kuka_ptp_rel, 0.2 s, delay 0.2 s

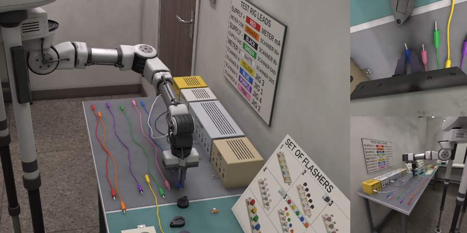R joints 9 84 104 96 -82 -76 3, 520 -436 16, 0 0 -100, -94 35 0, 10. Torso joints 676. Base. Camera -253 -1430 946, 53 71 -47, 82 -58 5

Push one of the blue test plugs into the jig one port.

PTP_REL {A1 -1.15, A2 1.28, A3 -0.89, A4 0.68, A5 -1.14, A6 -0.69, A7 -5.71}
GRIP(0.0)
